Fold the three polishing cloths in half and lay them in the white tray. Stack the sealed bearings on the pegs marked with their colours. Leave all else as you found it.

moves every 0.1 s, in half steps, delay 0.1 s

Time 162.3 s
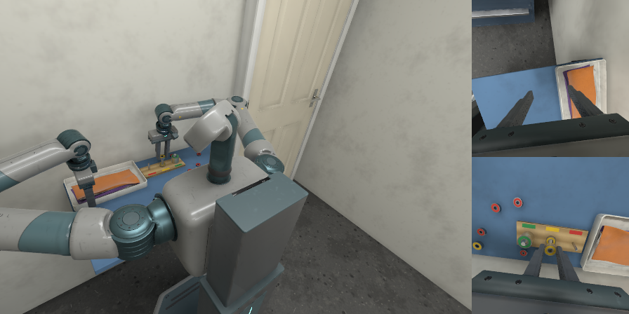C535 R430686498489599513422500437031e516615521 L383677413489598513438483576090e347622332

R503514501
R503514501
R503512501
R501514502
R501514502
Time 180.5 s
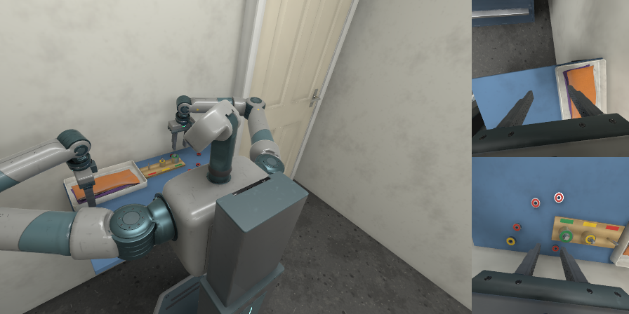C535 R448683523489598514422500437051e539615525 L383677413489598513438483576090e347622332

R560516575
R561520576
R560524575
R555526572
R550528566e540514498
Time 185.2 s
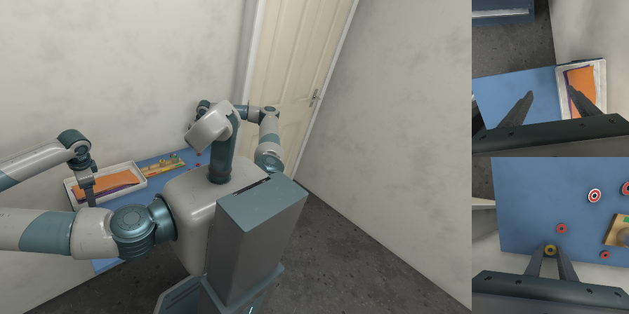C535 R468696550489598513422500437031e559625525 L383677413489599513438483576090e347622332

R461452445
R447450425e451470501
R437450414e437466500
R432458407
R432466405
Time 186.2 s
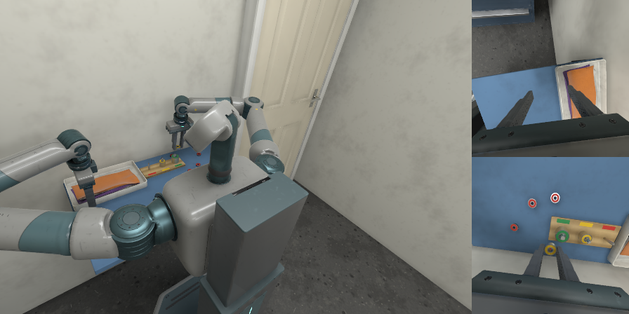C535 R444683518489598514422500437031e537615525 L383677413489599513438483576090e347622332

R441498416
R448498429
R457498440
R471498458
R482500473
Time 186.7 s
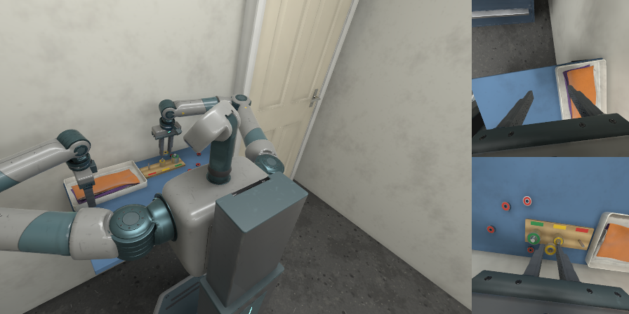C535 R432683502489599514422500437031e521613522 L383677413489599513438483576090e347622332

R490502482
R495504489
R497508493
R500508494
R500506496
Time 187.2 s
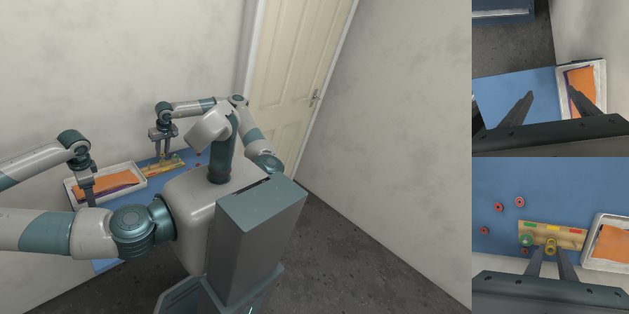C535 R430684499489599513422500437031e517614521 L383677413489598513438483576090e347622332

hold
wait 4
R504498500
hold
hold
R503498501
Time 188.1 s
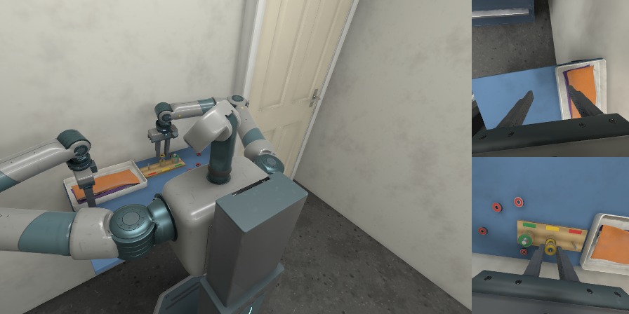C535 R430685499489599513422500437031e517614521 L383677413489599513438483576090e347622332

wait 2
R502500499
R500502500
R500506500
R502506499
R502506499
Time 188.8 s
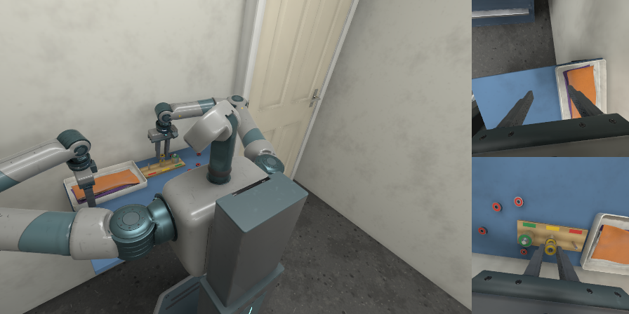C535 R430685499489599513422500437031e516615521 L383677413489598513438483576090e347622332

R502508499
R503510501
R503512501
R501514502
R501514502
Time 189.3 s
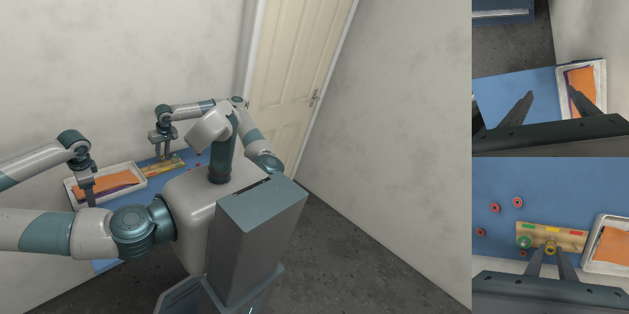C535 R430687499489599513422500437031e516616521 L383677413489598514438483576090e347622332

R501516502
R501516502
R501512502
hold
hold
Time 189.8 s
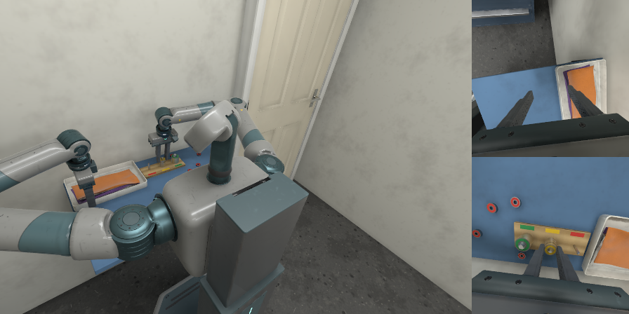C535 R430690499489599513422500437031e516618521 L383677413489598513438483576090e347622332

hold
R501500502501500502514
R501500502501500502513
hold
hold
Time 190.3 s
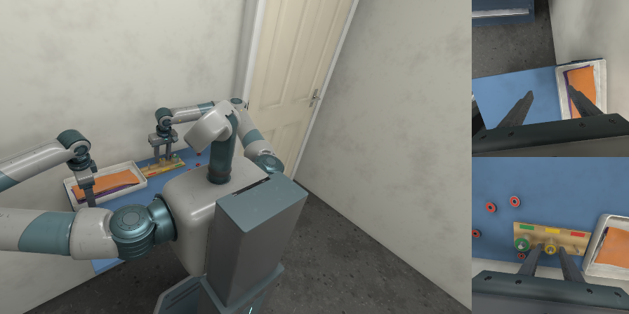C535 R430691499489599513422500437045e516618521 L383678413489599513438483576090e347622332

R502498499
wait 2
R502488499
R502478499
R502468499
R504468498
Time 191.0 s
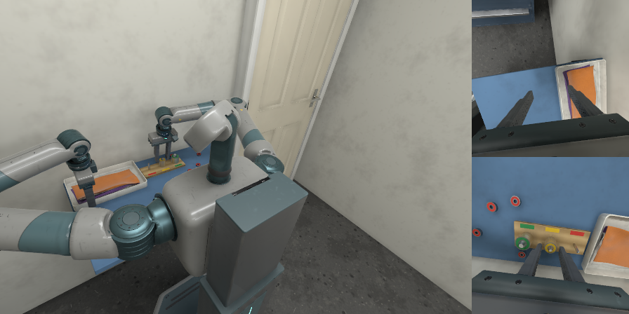C535 R430689499489598513422500437044e516617521 L383677413489599513438483576090e347622332

R506466500
R513466499500500500504
R532476498
R552488495e541488509
R574500495
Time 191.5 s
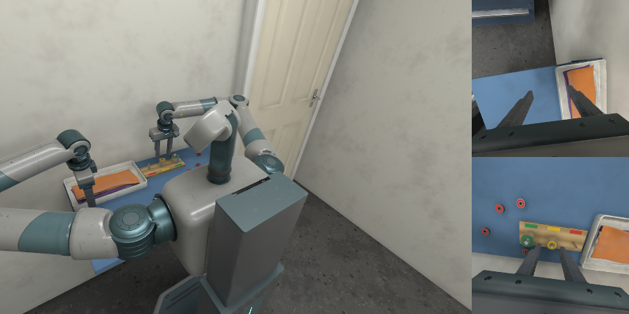C535 R432683499489598514422500437048e518614521 L383678413489599513438483576090e347622332

R587504496
R594512495
R595520494
R595528494499500498503
R593534493
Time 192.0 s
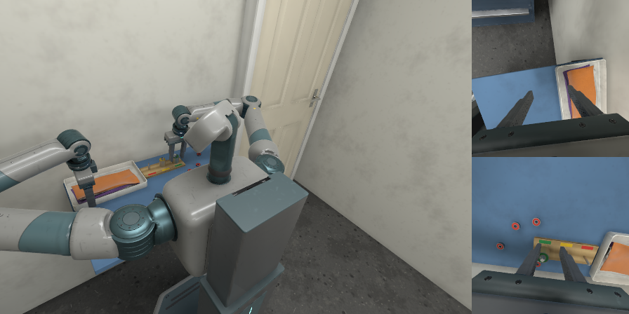C535 R450685498488598514422500437048e533614524 L383677413489599513438483576090e347622332

R582538494499500498495
R569540495
R549536497
R530530498
R514526498
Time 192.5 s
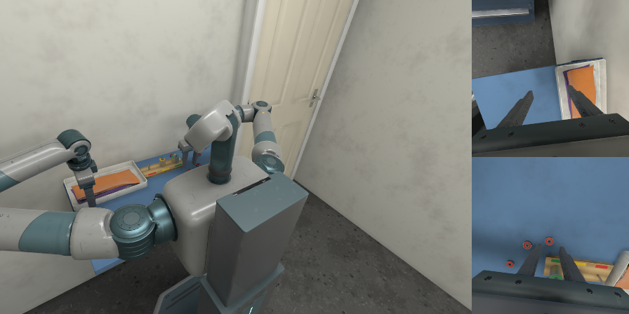C535 R465693497489598513423500437046e548619526 L383677413489598513438483576090e347622332

R508524499
R504520498
R502516499
R501512497
R502512499e493502499
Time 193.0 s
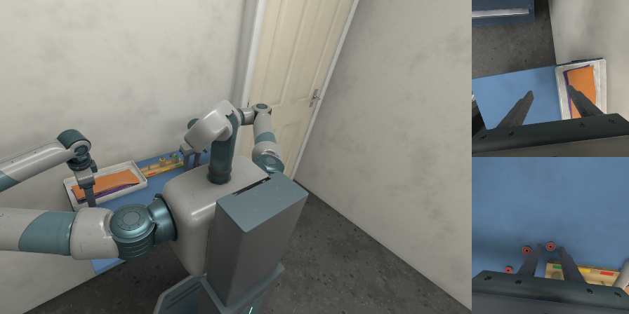C535 R466698497489599513423500437046e549623526 L383677413489599513438483576090e347622332

R502512499
R502512499
R502512499
R502512499
hold
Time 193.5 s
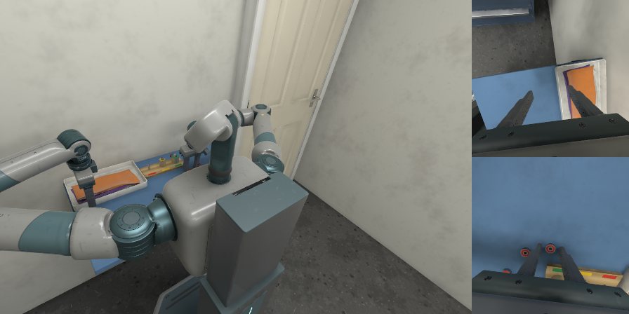C535 R466701497489599513423500437046e549623526 L383677413489598513438483576090e347622332

hold
hold
hold
hold
R502500499500500500473
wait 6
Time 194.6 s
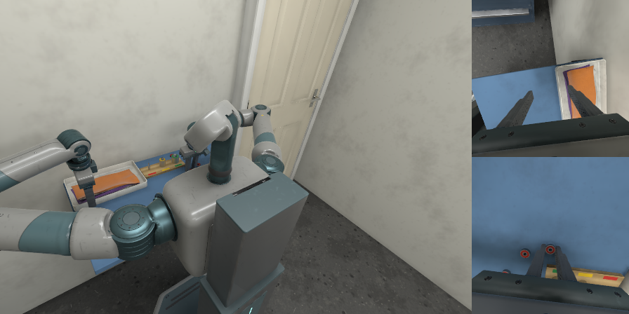C535 R466702497489599513423500437025e549624526 L383677413489598513438483576090e347622332

hold
R502500499500500500493
R502500499500500500504
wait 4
R502490499
R502482499
R502470499
R499464498
R488456497
R469448494
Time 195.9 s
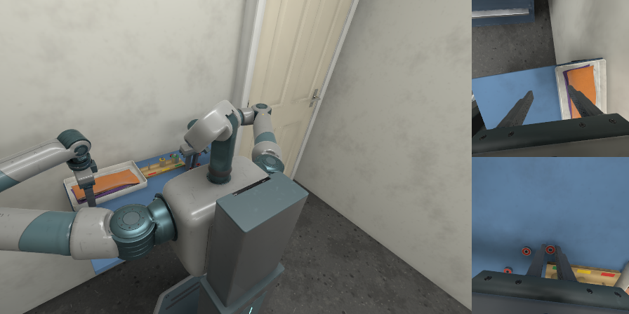C535 R466698497489599513422500437025e549622526 L383677413489599513438483576090e347622332

R441438488
R417434483
R400440479e396458485
R393454478
R395472477
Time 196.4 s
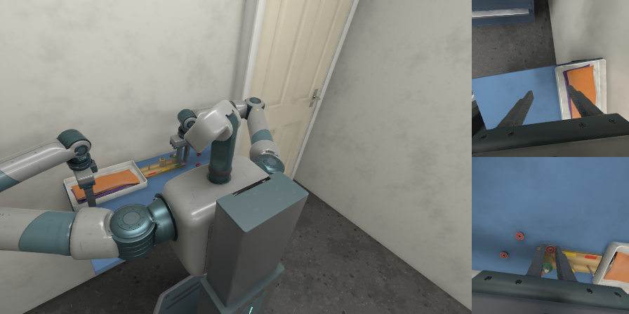C535 R454686494490599513422500437025e536615525 L383677413489598513438483576090e347622332

R396486479
R396494479
R396498479
R403498482
R417498483
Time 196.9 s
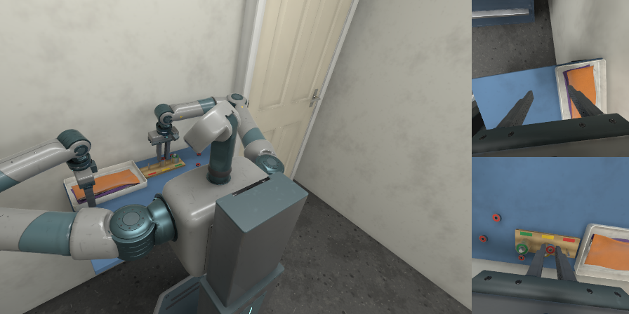C535 R431683490490599513422501437025e513612519 L383677413489598513438483576090e347622332

R441500488502500504500
R462502492
R479506496
R486512497
R492518497
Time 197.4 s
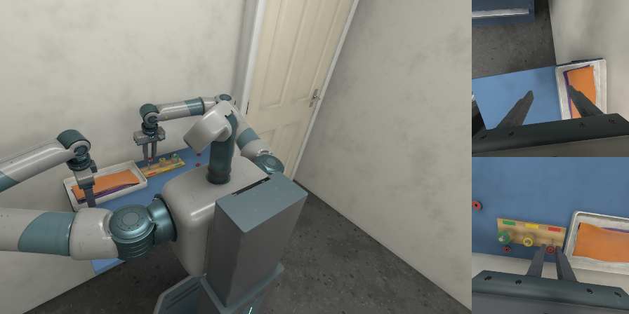C535 R418683488489598513422500437025e502613515 L383677413489598513438483576090e347622332

R497520497
R499514498
hold
hold
hold
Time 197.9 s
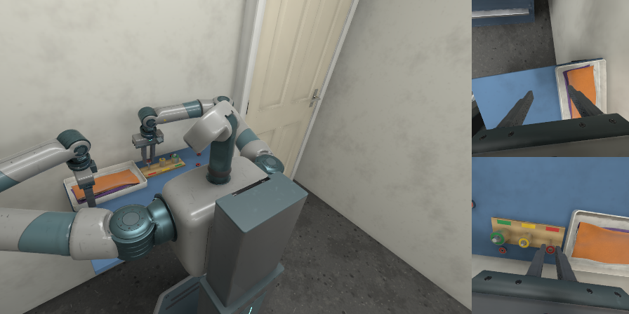C535 R416687487489598513422500437025e500615515 L383677413489599513438483576090e347622332

R503500501
R503502501
R503504501
R502504499
R502506499
R502508499
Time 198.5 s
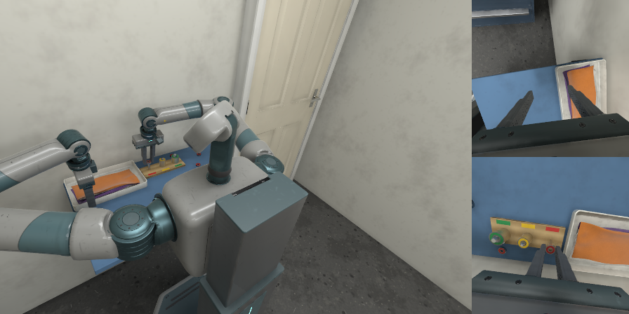C535 R416688487489598513422500437025e500616515 L383677413489598513438483576090e347622332

R502510499
R503512501
hold
hold
hold
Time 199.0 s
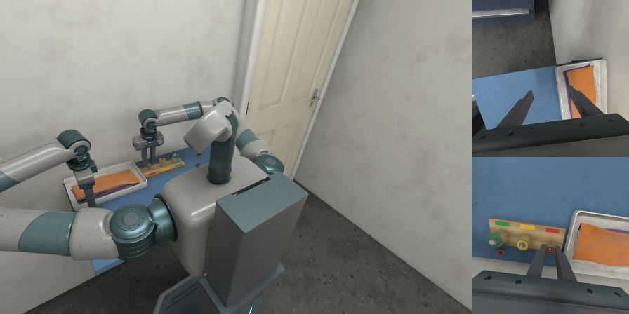C535 R416690487489599513423500437025e500617515 L383677413489598513438483576090e347622332

R501506502
R501512502
R501516502
R501520502
R501524502
R501524502
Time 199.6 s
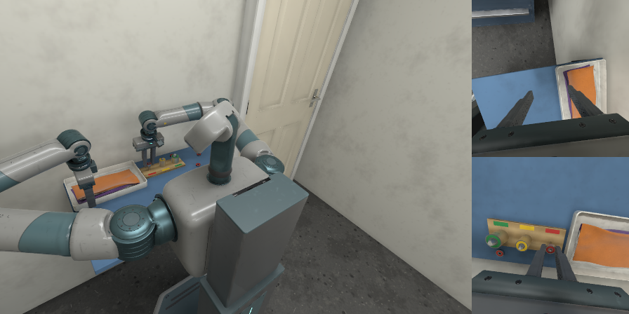C535 R416691487489598514422500437025e500618515 L383677413489598514438483576090e347622332

R501520502
R501518502
R501518502e492506497
R501518502
R501516502
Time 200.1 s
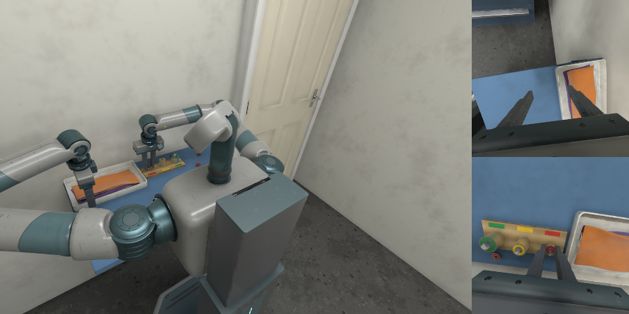C535 R416696487489599513423500437025e500620515 L383677413489598513438483576090e347622332

R501516502
R501512502
hold
hold
hold
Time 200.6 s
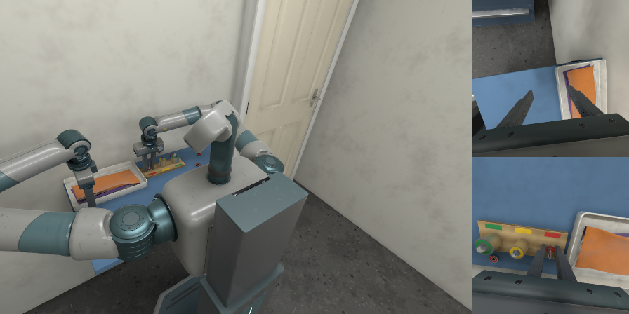C535 R416698487489599513423500437025e500621515 L383677413489599513438483576090e347622332

R501500502500500500514
hold
hold
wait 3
R502488499
R502478499
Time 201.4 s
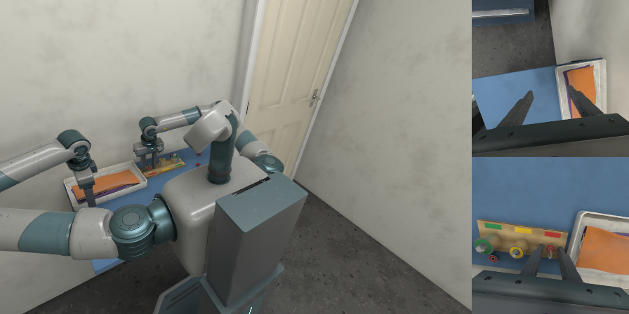C535 R416698487489599513423500437039e499621515 L383677413489598513438483576090e347622332

R502468499
R504468498
R504466498
R502466499
R502466499
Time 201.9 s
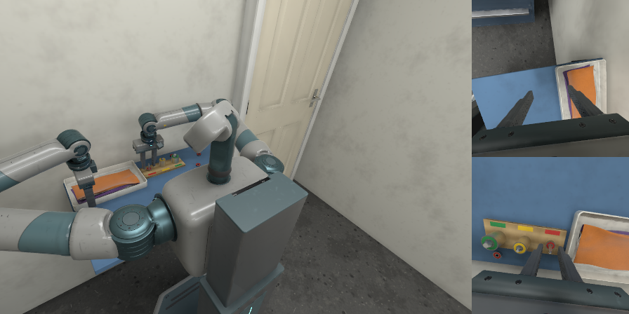C535 R416693487489599513423500437039e500618515 L383677413489598513438483576090e347622332

R502466499
R504462500
R508456503
R513462505
R520476507500500500504
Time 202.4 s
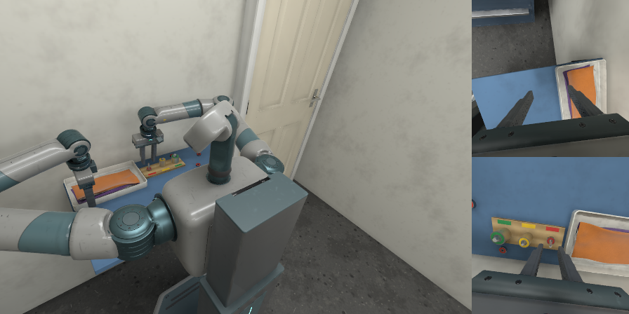C535 R416686487489599513423500437039e500614515 L383677413489599513438483576090e347622332

R535490511
R549496518
R566498527
R579498532
R591498535
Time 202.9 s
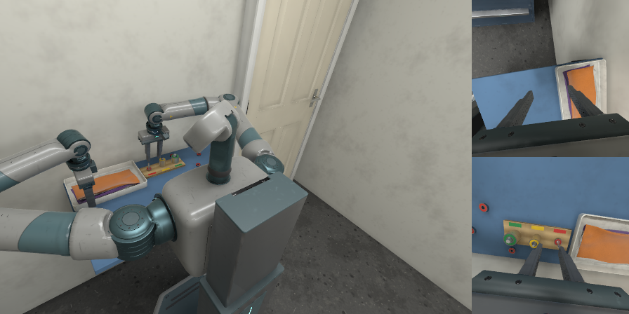C535 R424683490489599513423500437043e508613518 L383678413489599513438483576090e347622332

R598498537500502500504
R603500539e604498525
R604500541
R604500541
R599500539
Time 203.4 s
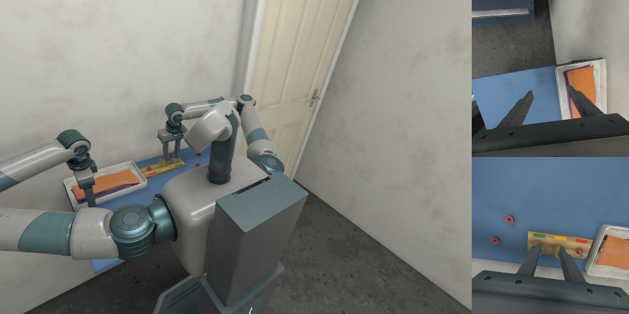C535 R444683499489598514422500437047e529613523 L383677413489599513438483576090e347622332

R591504535
R583506532
R580520531
R580532529
R575546529
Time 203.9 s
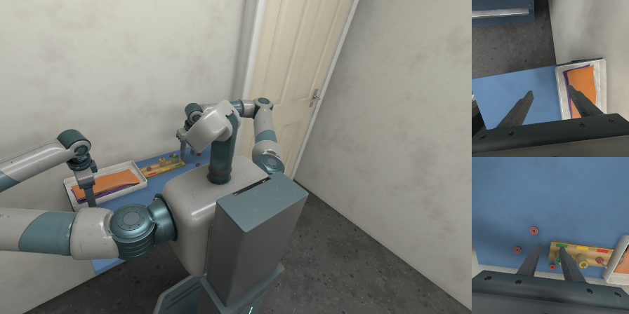C535 R462684506489598513422500437047e550615525 L383677413489598513438483576090e347622332

R565550525
R546546517e549524497
R528538510e525518498
R512528503e511510500
R506524500
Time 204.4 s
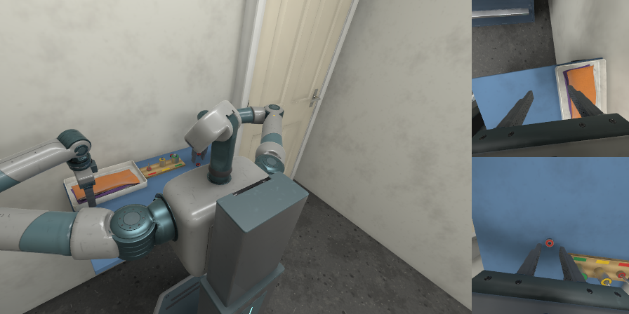C535 R475694511489598513422500437047e564621524 L383677413489599513438483576090e347622332

R504518498
R502514499
R502512499
R502512499
R502512499
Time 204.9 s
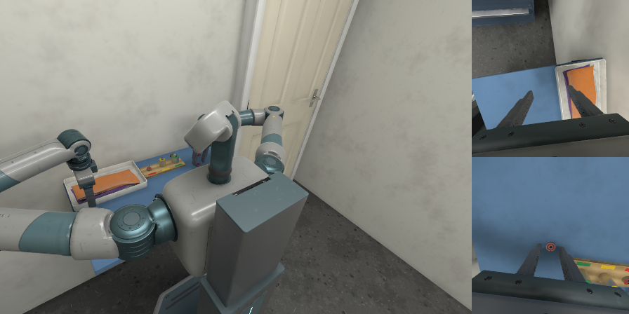C535 R475698511489599513422500437047e564623525 L383677413489599513438483576090e347622332

R502512499
R502512499
R502512499
hold
R500504500
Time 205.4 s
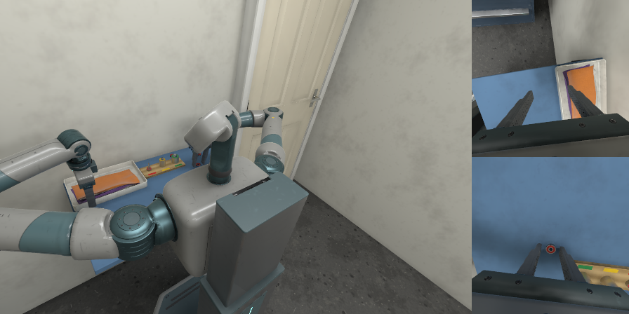C535 R476701511489599513422500437047e564625525 L383677413489598513438483576090e347622332

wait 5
R499500498
hold
hold
R499500498500500500473
hold
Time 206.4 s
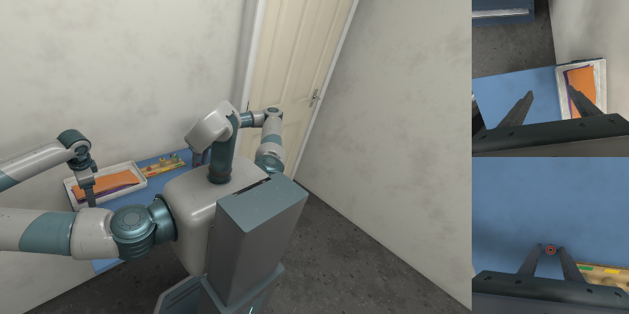C535 R475702511489599513422500437046e564625525 L383677413489598513438483576090e347622332

hold
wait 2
R502500499501500502493
R502500499500500500504
hold
hold
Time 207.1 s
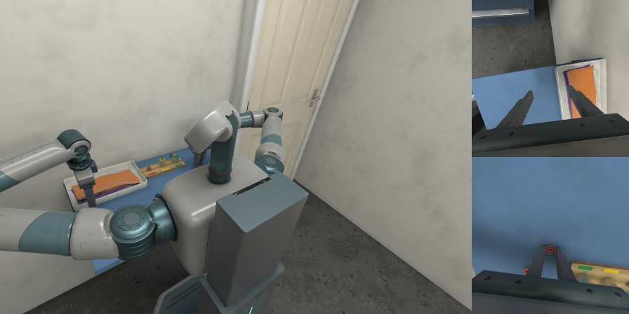C535 R475702511489598513422500437025e564625525 L383677413489598513438483576090e347622332

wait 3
R502492499
R502484499
R502472499
R498464496
R488450492
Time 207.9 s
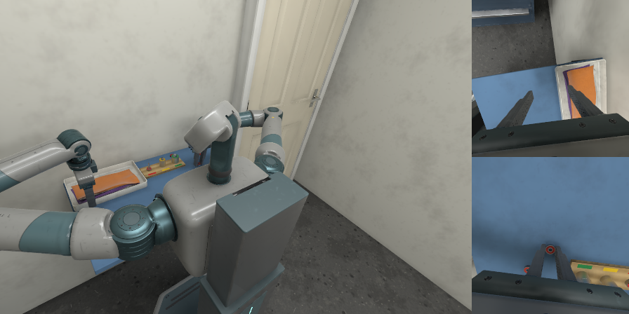C535 R475700511489599513422500437025e564624525 L383677413489599513438483576090e347622332

R472438486
R448426479
R428426468e412452502
R415440462
R412462461
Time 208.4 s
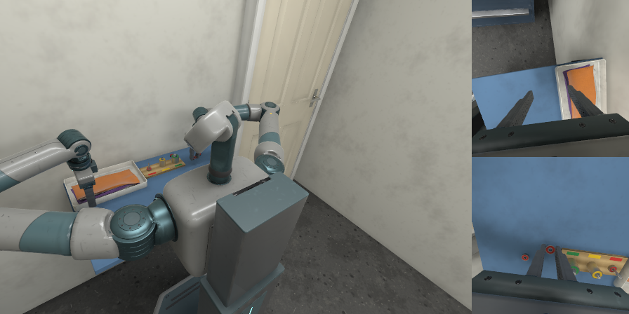C535 R468687508489599513422500437025e556618525 L383677413489598513438483576090e347622332

R410484462
R407494461501498502500
R402498459
R399498456e388494482
R399498456e388492476
